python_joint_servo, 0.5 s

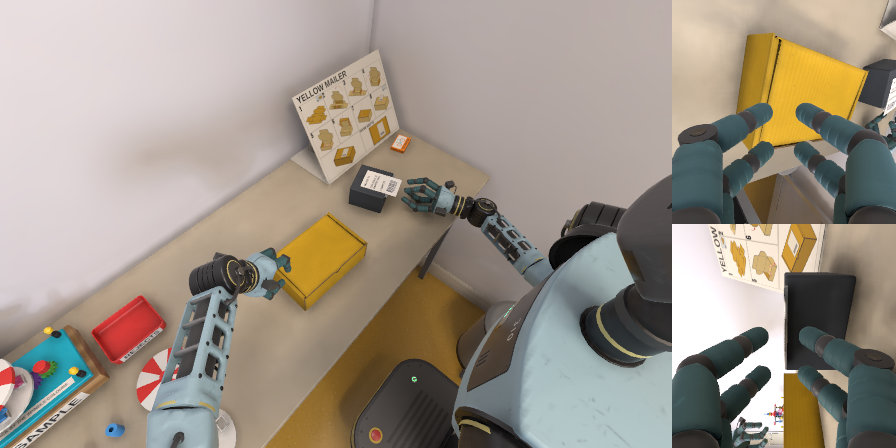R joints -19 12 28 98 -67 45 -96, 482 -369 856, 94 34 0, 0 -1 -100, 23, tips 19 -20 131, 19 20 131, -19 20 131, -19 -19 131. L joints 97 48 -109 93 -61 49 -46, 535 115 930, 12 -56 -82, 18 -80 58, 17, tips 19 17 131, 19 -17 131, -19 -17 131, -19 17 131. Torso joints 675. Base. Camera 214 301 1595, 38 -46 -80, -75 -67 3
right.servo_j([-0.340, 0.211, 0.491, 1.711, -1.166, 0.792, -1.680])
right.gripper.move(0.023)
right.move_thumb(0.019, -0.020, 0.131)
right.move_index(0.019, 0.020, 0.131)
right.move_middle(-0.019, 0.020, 0.131)
right.move_ring(-0.019, -0.019, 0.131)
left.servo_j([1.698, 0.842, -1.899, 1.626, -1.059, 0.853, -0.801])
left.gripper.move(0.017)
left.move_thumb(0.019, 0.017, 0.131)
left.move_index(0.019, -0.017, 0.131)
left.move_middle(-0.019, -0.017, 0.131)
left.move_ring(-0.019, 0.017, 0.131)
torso.move(0.675)
base.move(0.000, 0.000, 0.000)

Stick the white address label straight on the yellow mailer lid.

right.servo_j([-0.262, 0.226, 0.430, 1.664, -1.203, 0.743, -1.664])
right.gripper.move(0.006)
right.move_thumb(0.019, -0.014, 0.130)
right.move_index(0.019, 0.012, 0.129)
right.move_middle(-0.019, 0.011, 0.129)
right.move_ring(-0.019, -0.011, 0.129)
left.servo_j([1.698, 0.843, -1.899, 1.627, -1.060, 0.853, -0.800])
left.gripper.move(0.018)
left.move_middle(-0.019, -0.016, 0.132)
left.move_ring(-0.019, 0.017, 0.132)
